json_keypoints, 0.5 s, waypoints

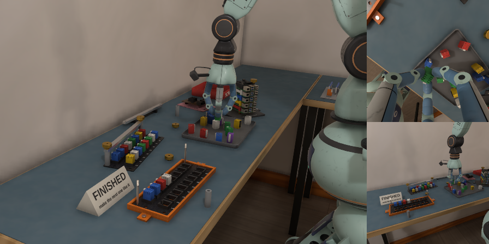R 346 60 109, 1 0 -100, 32 -95 1, 17, tips 0 -15 146, 15 8 146, -15 8 146. Base. Camera -42 1105 465, 41 -85 -34, -89 -45 5
{"arm": {"points": [344.7, 60.3, 229.1, 340.1, 77.4, 109.0, 351.8, 42.4, 109.2], "thumb": [0.0, -14.9, 146.3], "index": [15.3, 8.4, 146.4], "middle": [-14.8, 8.3, 146.2]}, "base": [0.0, 0.0, 0.000]}

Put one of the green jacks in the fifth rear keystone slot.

{"arm": {"points": [344.0, 156.3, 230.2, 334.7, 160.7, 110.2, 355.2, 152.9, 110.3], "thumb": [0.0, -7.5, 142.6], "index": [5.3, 3.3, 141.9], "middle": [-4.9, 2.9, 140.9]}}
